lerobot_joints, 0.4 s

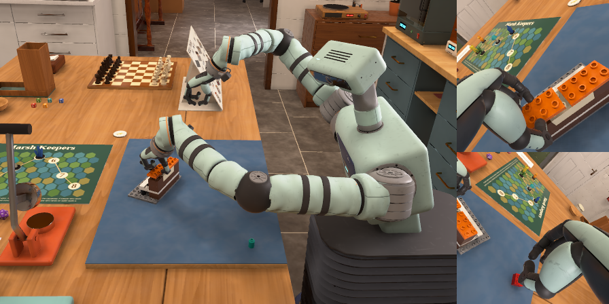R joints 141 76 -95 106 116 -95 97, 591 -203 239, 0 0 -100, 99 -17 0, 0, tips 15 31 90, 15 48 92, 5 36 62. L joints 109 32 -65 60 102 -76 55, 701 -33 101, -15 -17 -97, -92 40 7, 17, tips 13 -18 92, 15 -57 92, 5 -38 53. Torso joints 94. Base. Camera 535 1021 775, -3 -87 -50, -100 2 3
{"right_j1.pos": 141.4, "right_j2.pos": 76.4, "right_j3.pos": -94.9, "right_j4.pos": 105.6, "right_j5.pos": 116.0, "right_j6.pos": -94.7, "right_j7.pos": 97.2, "right_grip.pos": 0, "right_thumb_x.pos": 15.0, "right_thumb_y.pos": 30.8, "right_thumb_z.pos": 90.1, "right_index_x.pos": 15.5, "right_index_y.pos": 48.0, "right_index_z.pos": 91.8, "right_middle_x.pos": 5.4, "right_middle_y.pos": 36.2, "right_middle_z.pos": 62.0, "left_j1.pos": 109.2, "left_j2.pos": 32.2, "left_j3.pos": -65.4, "left_j4.pos": 60.4, "left_j5.pos": 102.2, "left_j6.pos": -75.8, "left_j7.pos": 55.0, "left_grip.pos": 21, "left_thumb_x.pos": 13.1, "left_thumb_y.pos": -17.9, "left_thumb_z.pos": 91.6, "left_index_x.pos": 14.5, "left_index_y.pos": -56.9, "left_index_z.pos": 92.2, "left_middle_x.pos": 5.0, "left_middle_y.pos": -38.1, "left_middle_z.pos": 52.8, "t1.pos": 94.2, "forward.pos": 0.0, "left.pos": 0.0, "turn_left.pos": 0.0}

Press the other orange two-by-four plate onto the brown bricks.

{"right_j1.pos": 141.4, "right_j2.pos": 76.3, "right_j3.pos": -94.9, "right_j4.pos": 105.6, "right_j5.pos": 116.0, "right_j6.pos": -94.7, "right_j7.pos": 97.2, "right_grip.pos": 0, "right_thumb_x.pos": 15.0, "right_thumb_y.pos": 30.6, "right_thumb_z.pos": 90.1, "right_index_x.pos": 15.6, "right_index_y.pos": 47.8, "right_index_z.pos": 91.9, "right_middle_x.pos": 5.4, "right_middle_y.pos": 36.6, "right_middle_z.pos": 62.7, "left_j1.pos": 109.4, "left_j2.pos": 30.7, "left_j3.pos": -66.3, "left_j4.pos": 58.8, "left_j5.pos": 102.4, "left_j6.pos": -76.6, "left_j7.pos": 57.9, "left_grip.pos": 2, "left_thumb_x.pos": 13.2, "left_thumb_y.pos": -24.7, "left_thumb_z.pos": 87.9, "left_index_x.pos": 16.3, "left_index_y.pos": -45.4, "left_index_z.pos": 87.2, "left_middle_x.pos": 5.0, "left_middle_y.pos": -37.7, "left_middle_z.pos": 52.7, "t1.pos": 94.2, "forward.pos": 0.0, "left.pos": 0.0, "turn_left.pos": 0.0}
